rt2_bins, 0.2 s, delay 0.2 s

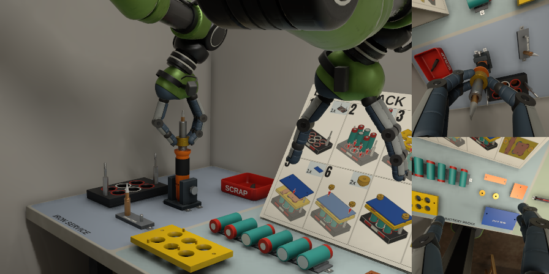R 518 22 1002, 4 2 -100, 44 -90 0, 126, tips 0 -75 146, 12 74 147, -12 74 147. L 543 493 949, 9 -3 -100, -97 22 -9, 18, tips 0 18 143, 12 -18 145, -12 -18 145. Base. Camera -47 -471 1178, 55 81 -20, 83 -56 1

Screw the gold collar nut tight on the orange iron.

0 128 128 128 128 128 128 0 128 128 128 128 128 128 128 128 128 128 129 128 128 129 49 247 128 128 128 128 128 128 128 128 128 128 128 128
